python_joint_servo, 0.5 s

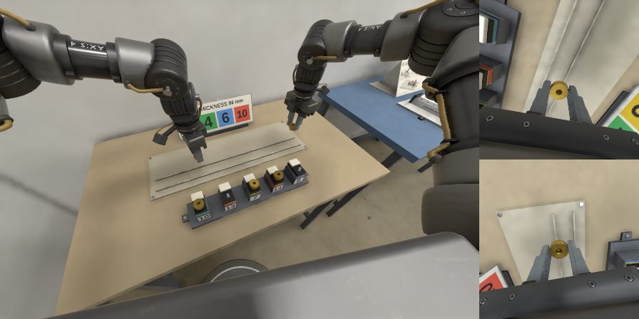R joints 117 29 -128 83 -69 26 -148, 599 -316 954, 1 0 -100, -95 -32 -1, 29. L joints 114 8 -111 100 -69 19 114, 503 66 952, 1 0 -100, 93 38 1, 29. Torso joints 672. Base. Head -10 50. Camera 125 -14 1363, 63 -11 -77, -17 -99 0
right.servo_j([2.033, 0.504, -2.229, 1.440, -1.201, 0.446, -2.579])
right.gripper.move(0.029)
left.servo_j([1.984, 0.144, -1.929, 1.746, -1.207, 0.339, 1.982])
left.gripper.move(0.029)
torso.move(0.672)
base.move(0.000, 0.000, 0.000)
head.move(-0.173, 0.881)

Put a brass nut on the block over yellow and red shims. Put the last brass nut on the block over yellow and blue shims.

right.servo_j([2.181, 0.649, -2.144, 1.982, -1.219, 0.368, -2.622])
right.gripper.move(0.000)
left.servo_j([2.040, 0.061, -1.770, 1.978, -1.227, 0.361, 2.314])
left.gripper.move(0.000)
torso.move(0.671)
base.move(0.000, 0.000, 0.001)
head.move(-0.175, 0.881)
